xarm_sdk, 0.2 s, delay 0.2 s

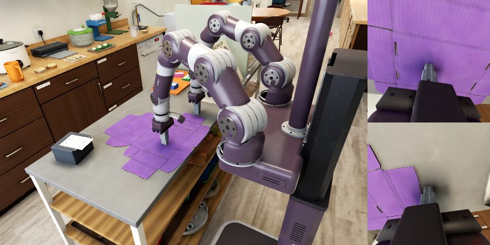R 454 -257 13, 0 0 -100, 1 -100 0, 0. L 452 44 15, 0 0 -100, 1 -100 0, 0. Base. Camera -114 739 673, 47 -71 -53, -85 -53 -5
right.set_servo_cartesian([453.8, -257.2, 13.0, -179.9, 0.2, 0.5])
right.set_gripper_position(0)
left.set_servo_cartesian([452.1, 44.2, 15.0, -179.9, 0.1, 0.4])
left.set_gripper_position(0)
base.move(0.0, 0.0, 0.0)

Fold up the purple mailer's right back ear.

right.set_servo_cartesian([453.4, -252.4, 11.0, -179.9, 0.2, 0.5])
left.set_servo_cartesian([452.1, 44.1, 12.2, -180.0, 0.0, 0.4])
left.set_gripper_position(3)
base.move(0.1, -0.2, 0.0)
